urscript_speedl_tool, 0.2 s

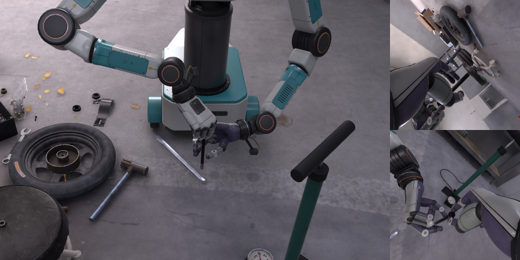R 58 888 1001, 1 100 4, 77 2 -64, 0, tips 16 36 122, 19 62 122, 7 33 70, -8 29 64, -17 31 57. L 61 957 1008, -53 2 -85, 84 -14 -53, 29, tips 15 -26 122, 24 -69 123, 7 -69 123, -8 -31 76, -18 -32 67. Camera 1216, 3 65 76, 100 -4 0

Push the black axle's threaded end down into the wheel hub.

speedl(in_tool([0.000, 0.000, 0.000, 0.00, 0.00, 0.00]), a=5) # right
rq_move(255) # right
set_thumb([0.000, 0.000, 0.000]) # right
set_index([0.000, 0.000, 0.000]) # right
set_middle([0.000, 0.000, 0.000]) # right
set_ring([0.000, 0.000, 0.000]) # right
set_little([0.000, 0.000, 0.000]) # right
speedl(in_tool([-0.001, 0.003, -0.039, 0.00, 0.00, 0.00]), a=5) # left
rq_move(153) # left
set_thumb([-0.001, 0.024, -0.005]) # left
set_index([0.001, -0.021, -0.002]) # left
set_middle([-0.003, -0.025, -0.005]) # left
set_ring([0.000, -0.001, 0.006]) # left
set_little([0.000, -0.001, 0.009]) # left
